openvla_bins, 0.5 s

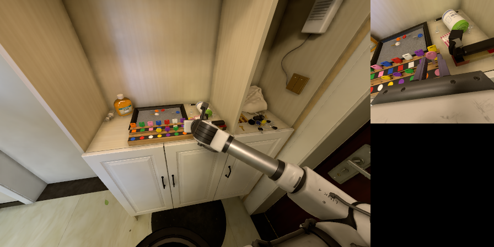R 37 -6 609, -13 -16 98, 99 -1 13, 25. Base. Head -12 38. Camera 457, 0 -79 -61

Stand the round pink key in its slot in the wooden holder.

129 133 130 140 126 113 0 128 128 128 128 128
